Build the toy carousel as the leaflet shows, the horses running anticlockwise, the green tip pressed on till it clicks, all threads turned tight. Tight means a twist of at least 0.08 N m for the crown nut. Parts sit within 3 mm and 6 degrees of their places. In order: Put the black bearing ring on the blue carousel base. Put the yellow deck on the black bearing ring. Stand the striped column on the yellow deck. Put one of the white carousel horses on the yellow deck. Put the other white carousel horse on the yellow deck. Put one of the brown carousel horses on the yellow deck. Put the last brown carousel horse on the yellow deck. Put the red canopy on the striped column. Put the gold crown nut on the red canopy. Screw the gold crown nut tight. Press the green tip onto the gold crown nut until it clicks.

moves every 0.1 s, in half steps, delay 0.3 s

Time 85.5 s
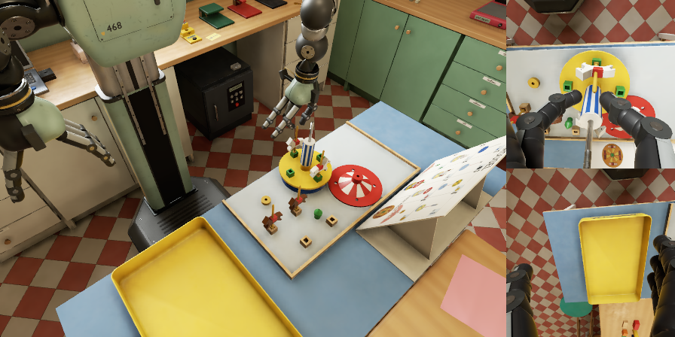C550 R414606336500600500579500562126t500425645i523574647m500574647r477574647e342524345 L530653421495600496585506552018t500519645i523399631m500483647r477400631e551556488

L463480402503494497500e467454384
L465492402500494497500e463478388
L467508401500494497500e463502394
L468522402500494497500e456514392
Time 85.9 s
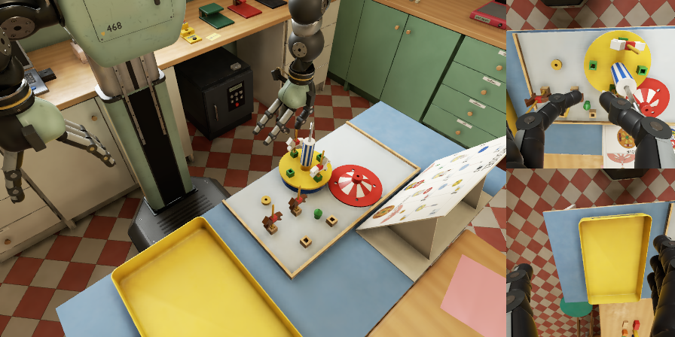C550 R415606335500600500579500562126t500425645i523574647m500574647r477574647e342524345 L522644401497600498584504554018t500519645i523397629m500483647r477400631e546547465

L471536405500494497500
L474546411500494497500
L477556422500496497500
L481558435500496497500
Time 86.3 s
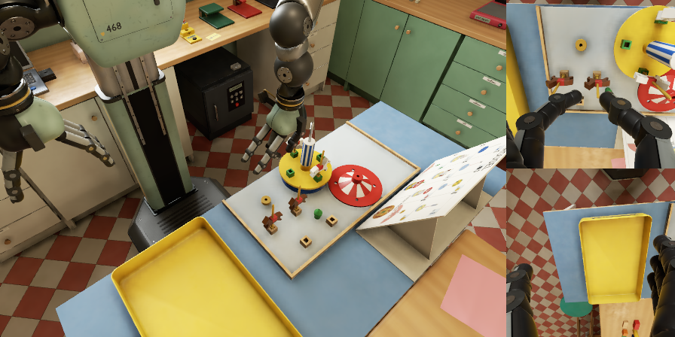C550 R414606335500600500579500562126t500425645i523574647m500574647r477574647e342524345 L515647379498600499581502558018t500519645i523397629m500483647r477400631e537549442

L488550456
L495536477
L499518493
hold
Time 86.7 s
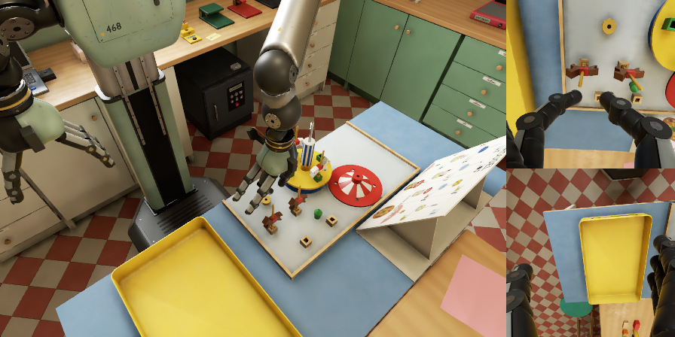C550 R414606335500600500579500562126t500425645i523574647m500574647r477574647e342524345 L510660362500600501579500561018t500519645i523397629m500483647r477400631e527558427

hold
hold
hold
hold
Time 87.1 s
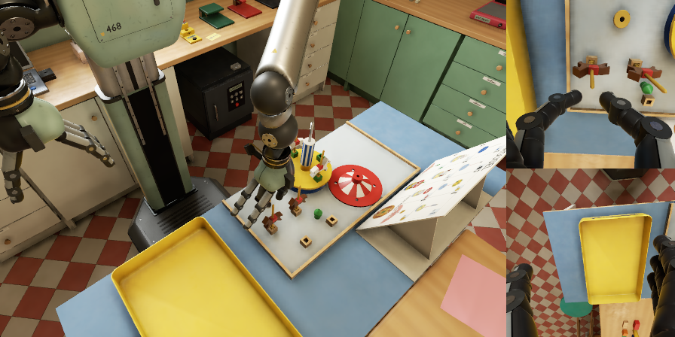C550 R414606335500600500578500562126t500425645i523574647m500574647r477574647e342524345 L510663360500600500579500561018t500519645i523397629m500483647r477400631e526560426

L503498503
L504498504
hold
hold
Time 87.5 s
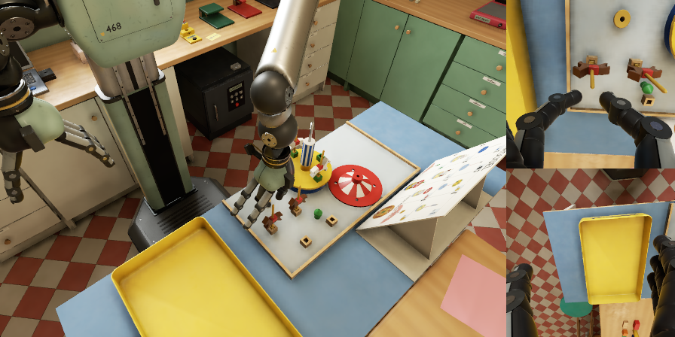C550 R414606335500600500579500562126t500425645i523574647m500574647r477574647e342524345 L510663360500600500579500561018t500519645i523397629m500483647r477400631e526560426

hold
L499516504
L497534506
L497540506
